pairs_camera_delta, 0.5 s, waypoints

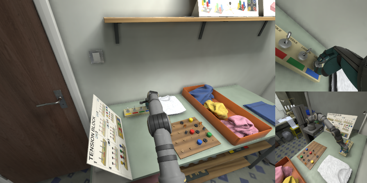R 81 126 949, 0 83 56, -6 -56 83, 21, tips 12 22 104, 20 56 105, 5 56 105. Base. Camera 1482, 0 -83 -56

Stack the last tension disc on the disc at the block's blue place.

position x=-1 y=+6 z=+4 rotation rx=+0.0 ry=-0.2 rz=-0.1 grip=-15 thumb thumb_x=+2 thumb_y=+9 thumb_z=-2 index index_x=-1 index_y=-5 index_z=-1 middle middle_x=+0 middle_y=-5 middle_z=-2
